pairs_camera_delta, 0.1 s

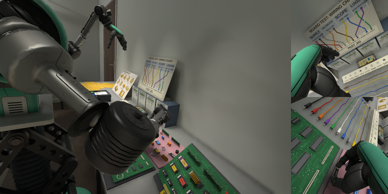R -14 222 677, -8 95 31, -54 -31 78, 10, tips 15 28 124, 15 63 126, 6 43 73, -10 40 65, -21 39 59. L -187 -326 873, -9 95 31, -82 10 -56, 96, tips 15 12 123, 21 -106 124, 4 -106 125, -13 -107 122, -28 -104 102. Base. Camera 478, 9 -95 -31

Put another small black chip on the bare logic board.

R: position x=-45 y=-10 z=-18 rotation rx=-0.2 ry=+1.9 rz=+0.6 grip=-3 thumb thumb_x=+0 thumb_y=+2 thumb_z=+0 index index_x=+1 index_y=-2 index_z=+0 middle middle_x=+0 middle_y=+0 middle_z=+0 ring ring_x=+0 ring_y=+0 ring_z=+1 little little_x=+1 little_y=+0 little_z=+0 | L: position x=+0 y=+0 z=+0
